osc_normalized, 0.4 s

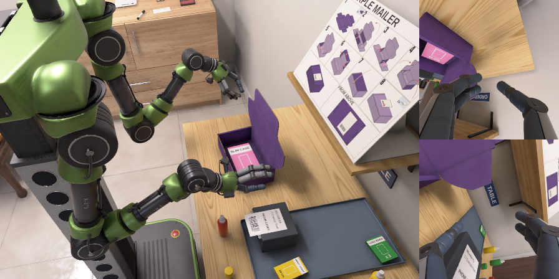R 507 -172 162, 100 -4 -9, 7 -24 97, 91, tips 0 -55 146, 12 53 147, -12 53 147. L 538 290 172, 55 -46 -70, 64 77 0, 26, tips 0 22 145, 12 -21 147, -12 -21 146. Base. Camera 290 -781 945, 7 73 -68, 98 -17 -8

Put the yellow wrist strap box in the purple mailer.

[0.031, -0.294, -0.029, 0.567, 0.043, -0.571, -0.44, 0.000, 0.000, 0.000, 0.000, 0.000, 0.000, 0.000, 0.000, 0.000, 0.000, 0.000, 0.000, 0.000, 0.000, 0.000, 0.59, 0.000, 0.000, 0.000, 0.000, 0.000, 0.000, 0.000, 0.000, 0.000, 0.000, 0.000, 0.000]
